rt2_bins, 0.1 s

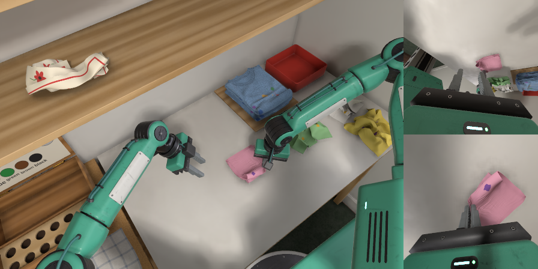R 465 -137 31, 4 6 -100, 68 73 7, 4. L 520 102 171, -35 -45 -82, 80 -61 0, 38. Base. Camera 134 279 938, 52 -26 -81, -53 -84 -7

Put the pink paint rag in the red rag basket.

0 130 130 137 128 128 128 255 128 128 128 128 128 128 167 128 128 128
